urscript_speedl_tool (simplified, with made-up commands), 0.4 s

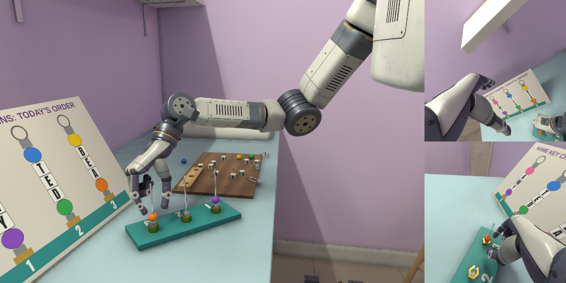R -127 304 625, 19 94 -29, -86 1 -51, 17, tips 15 25 124, 15 69 125, 7 44 73, -10 41 63, -22 40 57. L -215 -132 642, 0 100 0, 98 0 -21, 96, tips 15 12 123, 21 -106 124, 4 -106 125, -13 -107 122, -28 -104 102. Camera 364, 0 26 97, 100 2 0

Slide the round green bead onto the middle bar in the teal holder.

right: speedl(in_tool([-0.114, -0.182, -0.060, -0.18, 0.01, 0.45]), a=5)
right: rq_move(211)
right: set_thumb([0.000, 0.000, 0.000])
right: set_index([0.000, 0.000, 0.000])
right: set_middle([0.000, 0.000, 0.004])
right: set_ring([0.000, 0.000, 0.003])
right: set_little([0.002, -0.002, 0.004])
left: speedl(in_tool([0.000, 0.000, 0.000, 0.00, 0.00, 0.00]), a=5)
left: rq_move(0)
left: set_thumb([0.000, 0.000, 0.000])
left: set_index([0.000, 0.000, 0.000])
left: set_middle([0.000, 0.000, 0.000])
left: set_ring([0.000, 0.000, 0.000])
left: set_little([0.000, 0.000, 0.000])
